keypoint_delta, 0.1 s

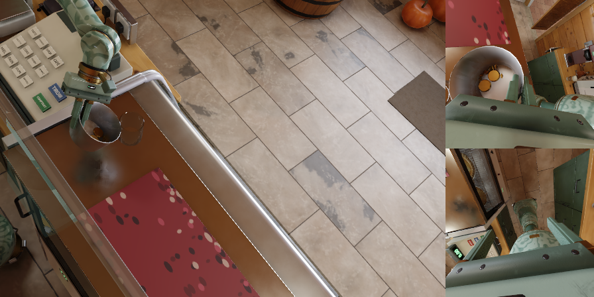R -461 900 389, 0 100 0, -77 0 -64, 110. L -132 1011 608, -19 74 -65, -91 -37 -16, 8. Camera 1184, 20 85 49, 97 -23 0

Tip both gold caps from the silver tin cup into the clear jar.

R500500500 L509496500517495489502492491
